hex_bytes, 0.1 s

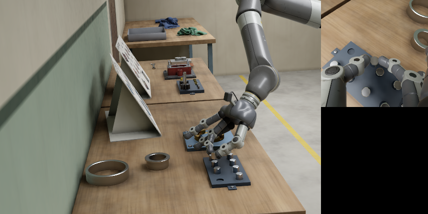R 136 540 1412, -62 64 -45, -60 -2 80, 15, tips 0 -20 175, 30 106 171, 0 17 178, -30 107 170. Base. Camera 612, -2 27 96, 100 6 0

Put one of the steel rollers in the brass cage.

7AD90077B7C97FF830FFF8008187F98007E28118007DF7ED8007E180C800800800
